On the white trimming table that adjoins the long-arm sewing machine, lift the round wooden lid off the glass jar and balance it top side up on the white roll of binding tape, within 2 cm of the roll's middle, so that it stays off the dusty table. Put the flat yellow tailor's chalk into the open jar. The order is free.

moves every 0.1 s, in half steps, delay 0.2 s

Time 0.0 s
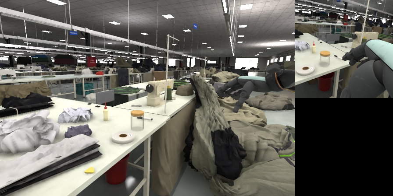C511 R575528395442578524491465593096t515488623i526606624m505606625r484606622l460602603e683494339

hold
Rt500499500i500502499
Rt500492497i501510495m500506497r500503499l500501500
Rt500483491i502518489m500511493r499511494l499506496
Rt500479488i503525482m500518487r498520487l497513490
Rt500482487i502518484m500518486r498521484l495520482
Rr499513489
Ri501504495m500510492r499506494
Rr500504496
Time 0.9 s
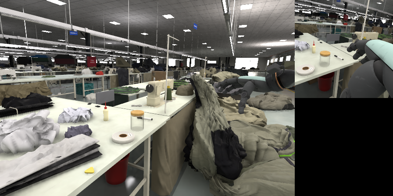C511 R575528395442578524491465593096t515467611i529628609m505624613r482625610l458613595e683494339

Ri500501499m500503497l499503496
Rl499503496 B503497500
Rt500499499r500501499l499503496 B510488500
Rl499503496 B520477500
Rl499503496 B528468500
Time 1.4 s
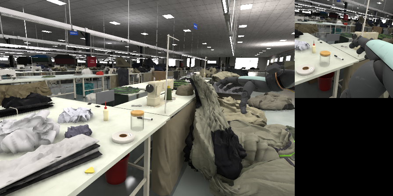C511 R575528396442578524491465593096t515463608i529632604m505633605r481633602l456622586e682494341

B534461500
B538457499
B539456499
B536458500
B531464500
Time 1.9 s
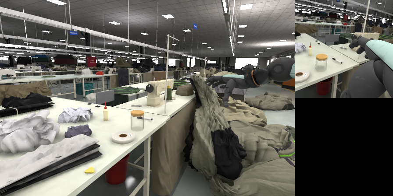C511 R570528419442578524491465593096t515463607i529632604m505633605r481633602l455625581e677494362

B523474500
B513485500
hold
hold
hold
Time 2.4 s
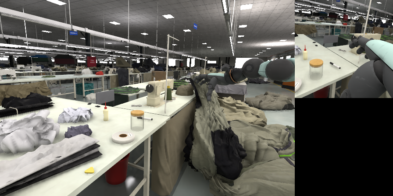C511 R564528441442578524491465593096t515463607i529632604m505633605r481633602l455625581e672494384

hold
hold
R488492511503496497500i500499501m500500501r500499501l500499502
R477484522505492491500t500502501i499496504m500496504r501495504l501496505
R464476532507488488500t500506504i499493507m500493507r501492507l501494508
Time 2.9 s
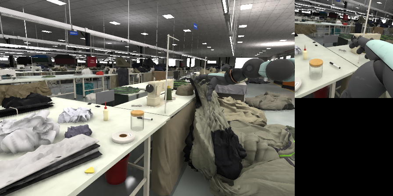C511 R564528441443578524490465593096t515463607i529632604m505633605r481633602l455625581e672494382

R456470542510486485500t500508508i499490509m500490509r501490509l502492509
R448464551511482480500t500511509i499489509m500489509r501489509l502491509
R442460556512480479500t500507505i499489508m500489508r501490508l502491508
R439458559513480477500t500505502i499495504m500494504r501495504l501496504
R438458561513480477500t500502501i500496502m500496502r500497502l501497502
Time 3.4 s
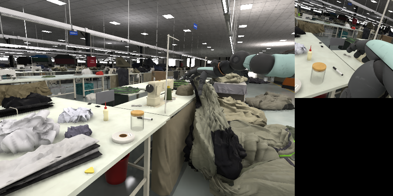C511 R553520452452584523472460587096t515472616i528620615m505621616r482620613l457614594e653500376

R438458561513478477500l500499501
R438460558513478477500t500501500i500499501
R438458558513480477500t500502500
R437458559512480479500t500502501i500499501m500499501
R438458561512478479500t500509504i500494502m500497501
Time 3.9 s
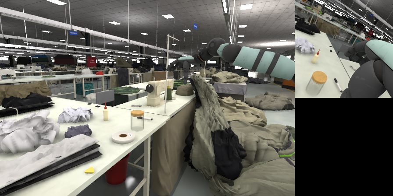C511 R536509468466590526447459574096t515477617i527615619m505616620r483616616l458611597e628502389

R439460559513478477500t500501500i500500499m500500501
R438458558513480477500i500502499m500501500
R436458556513480477500
R438460558513478477500i500501500
R438460558513478477500
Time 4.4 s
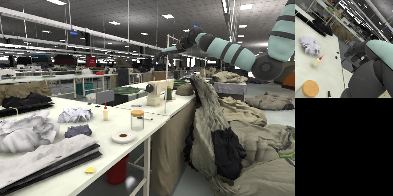C511 R520498485480593532425465556096t515480618i527614619m505615620r483616616l458611597e605495409

R439458559514480480500
R438460558514480480500
R439462556513478477500
R436458556513478477500
R440460555512480479500
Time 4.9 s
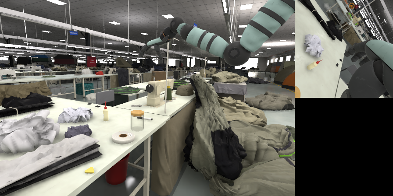C511 R503487501493591541409477535096t515479618i527615619m505616620r483616616l458611597e587480426

R447464550512482482500
R455470543510484485500
R461476535509486486500
R469480529506490489500
R476486520505492491500
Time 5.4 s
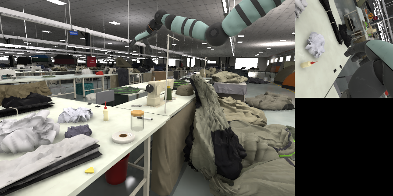C511 R490478514501587549402491518096t515479618i527615619m505616620r483616616l458611597e575462437

R487492513
hold
hold
hold
hold
